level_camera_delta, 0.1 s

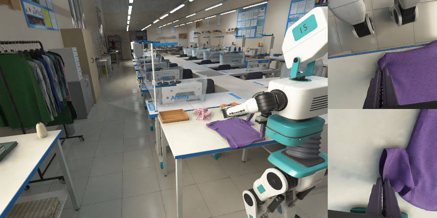R 724 725 1451, -8 92 39, -98 0 -20, 4. L 715 728 1183, 0 100 0, -98 0 -20, 3. Base. Camera 743, -2 37 93, 100 5 0

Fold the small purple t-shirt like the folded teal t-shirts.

R497504498499500500502 L497502499500500500502 B500500500
